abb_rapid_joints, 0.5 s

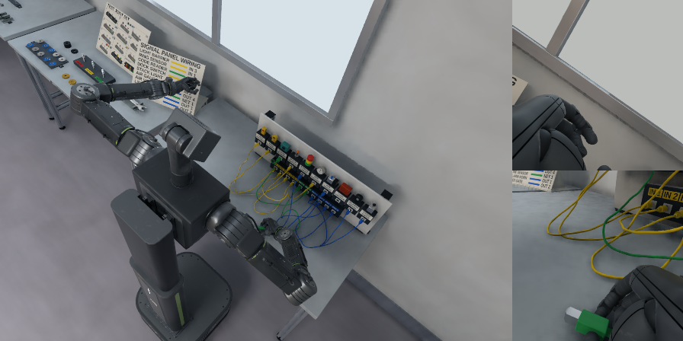R joints 16 59 -60 101 104 -26 -22, 350 -161 3, -32 49 -81, 84 55 0, 5, tips 15 25 91, 15 46 93, 6 38 53, -8 36 47, -18 35 43. L joints 39 105 -55 113 56 8 118, 506 400 389, 56 -79 -26, -82 -57 0, 14, tips 14 -21 91, 14 -58 91, 5 -37 62, -8 -33 56, -18 -33 50. Torso joints 801. Base. Camera -319 -475 1390, 52 31 -79, 64 -75 13
T_ROB_R: MoveAbsJ [16.2,59.4,-60.3,100.9,103.9,-25.9,-22.1], vmax, fine, tool0;
T_ROB_R: g_MoveTo 4.5;
T_ROB_R: Set_thumb [14.6,24.8,91.0];
T_ROB_R: Set_index [15.4,46.1,92.9];
T_ROB_R: Set_middle [5.6,37.8,52.6];
T_ROB_R: Set_ring [-8.0,35.6,47.4];
T_ROB_R: Set_little [-18.1,34.8,42.8];
T_ROB_L: MoveAbsJ [39.3,104.6,-55.5,113.4,56.1,8.1,117.9], vmax, fine, tool0;
T_ROB_L: g_MoveTo 14.1;
T_ROB_L: Set_thumb [13.9,-20.8,90.8];
T_ROB_L: Set_index [14.1,-58.2,91.4];
T_ROB_L: Set_middle [4.7,-37.0,62.4];
T_ROB_L: Set_ring [-8.1,-33.5,55.6];
T_ROB_L: Set_little [-17.9,-32.6,50.0];
Set_torso [801.1];
Set_base [0.0,0.0,0.0];

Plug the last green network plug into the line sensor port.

T_ROB_R: MoveAbsJ [18.6,71.0,-58.2,116.2,82.4,-22.2,16.6], vmax, fine, tool0;
T_ROB_R: g_MoveTo 0.0;
T_ROB_R: Set_thumb [15.1,31.8,88.0];
T_ROB_R: Set_index [17.8,35.2,87.1];
T_ROB_R: Set_middle [5.6,37.8,52.5];
T_ROB_R: Set_ring [-9.0,36.6,46.5];
T_ROB_R: Set_little [-17.8,34.8,42.7];
T_ROB_L: g_MoveTo 14.3;
T_ROB_L: Set_thumb [13.9,-20.8,90.9];
T_ROB_L: Set_index [14.2,-58.9,91.3];
T_ROB_L: Set_ring [-8.1,-33.4,55.6];
T_ROB_L: Set_little [-17.5,-32.7,49.4];
Set_base [0.0,-0.1,0.0];
